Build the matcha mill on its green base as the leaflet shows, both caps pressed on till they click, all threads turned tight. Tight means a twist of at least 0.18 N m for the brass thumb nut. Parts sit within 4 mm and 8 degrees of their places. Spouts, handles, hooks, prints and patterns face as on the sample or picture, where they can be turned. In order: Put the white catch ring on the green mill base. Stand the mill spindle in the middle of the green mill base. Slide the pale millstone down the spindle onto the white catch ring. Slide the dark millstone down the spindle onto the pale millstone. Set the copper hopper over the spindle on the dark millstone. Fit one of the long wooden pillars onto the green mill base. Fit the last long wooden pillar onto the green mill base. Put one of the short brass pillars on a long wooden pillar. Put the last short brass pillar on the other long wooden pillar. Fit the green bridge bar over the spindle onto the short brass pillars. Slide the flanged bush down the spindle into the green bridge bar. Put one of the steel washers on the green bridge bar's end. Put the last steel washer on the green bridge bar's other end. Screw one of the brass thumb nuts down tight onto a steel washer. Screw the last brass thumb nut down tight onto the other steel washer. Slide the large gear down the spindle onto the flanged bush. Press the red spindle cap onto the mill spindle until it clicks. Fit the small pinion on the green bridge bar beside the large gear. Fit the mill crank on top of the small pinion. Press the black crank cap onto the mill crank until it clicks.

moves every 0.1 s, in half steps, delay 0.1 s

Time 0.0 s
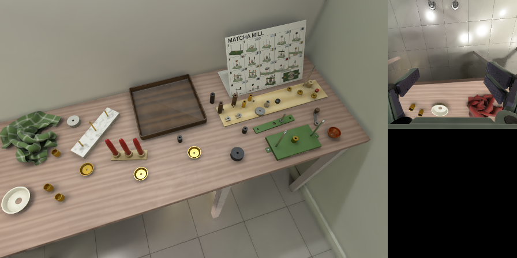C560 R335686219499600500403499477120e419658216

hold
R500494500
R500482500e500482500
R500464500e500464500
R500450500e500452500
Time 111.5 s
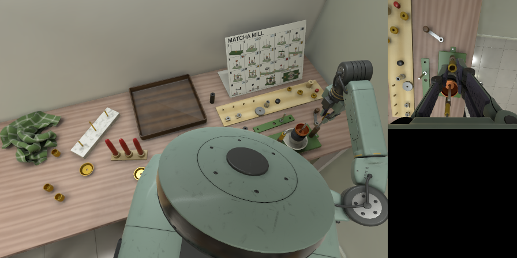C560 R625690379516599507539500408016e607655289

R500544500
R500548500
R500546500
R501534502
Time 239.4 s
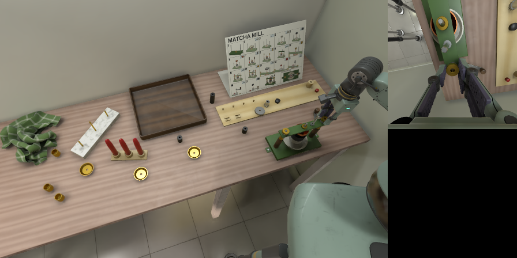C560 R627695379499600500501500600024e681653309

R500500500502608499500e500502500
R500500500502610499500e500504504
R500500500502608499500e500498500
R500500500502610499500e498498501
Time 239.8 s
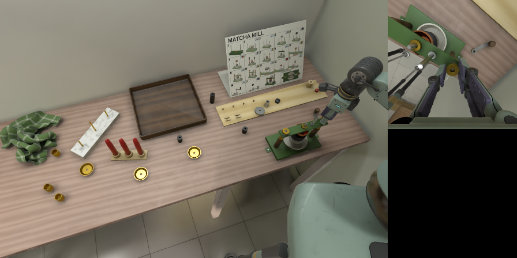C560 R627695379500600500570500571024e680650308

R500500500502610499500e496494500
R499498498501610497500e498498501
R499498498501608497500e501504506
R499498498501608497500e499498503
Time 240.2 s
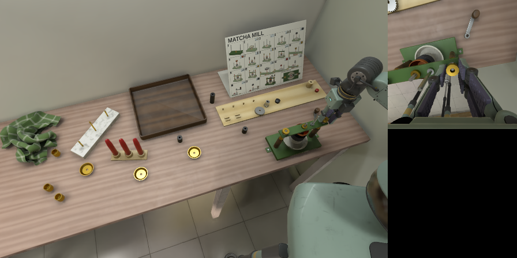C560 R627695379500600501600500500024e680649307

R499498498499610498500e499498503
R499498498499610498500e496492500
R499498498499610498500e497494499
R499498498500608500500e498498501
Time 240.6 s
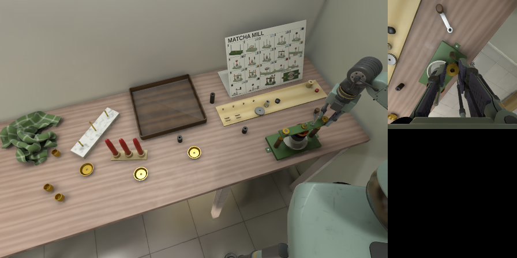C560 R628695379500600500571500430024e680650308

R499498498500608500500e497494499
R499498498500608500500e499498503
R499498498500612500500e495488496
R499498498500612500500e493484492
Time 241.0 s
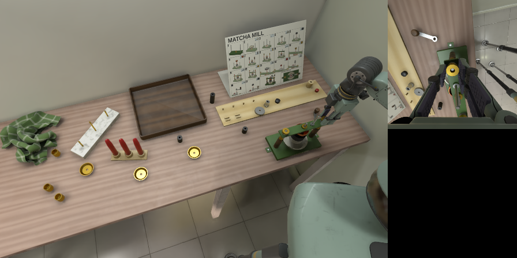C560 R628695379500600500501500400024e680649308

R499498498500602500500e492484493
R497498499500566500500
hold
hold
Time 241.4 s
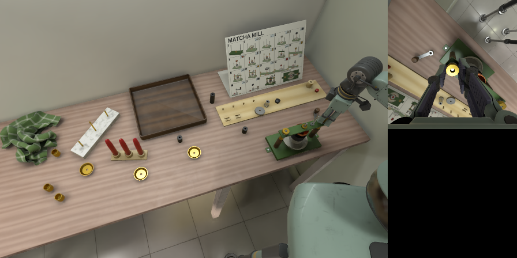C560 R628695379500600500445500416024e679646306

hold
R500500500
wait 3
R500500500500500500510
R500500500500500500508
hold
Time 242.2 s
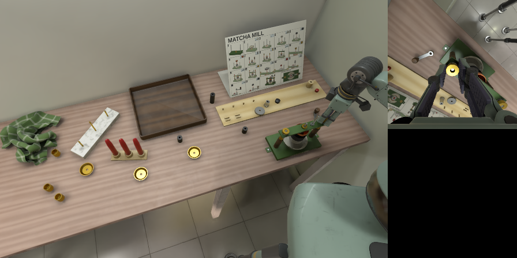C560 R628695379500600500445500416026e678646306

hold
R500498500500494500500
R497496499500480500500
R497496499500456500500
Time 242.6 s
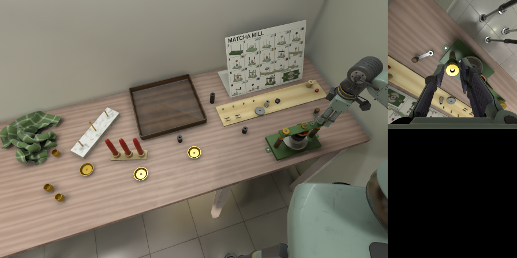C560 R628695379500600500448500415032e679646306

R497498499500424500500
R500500500500400500500e515552531
R500500500500390500500
R501500502500386500500e508538523
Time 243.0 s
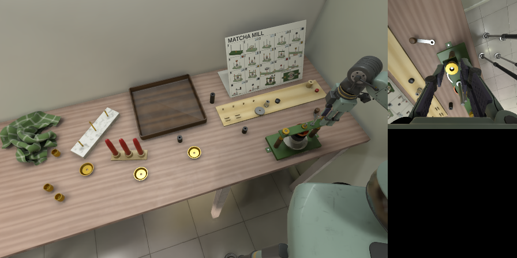C560 R627694379500600500502500400032e681653310

R500500500499386498500e503520514
R500500500499386498500e499500503
R500500500498388501500e500500500
R500500500498388501500e501498497
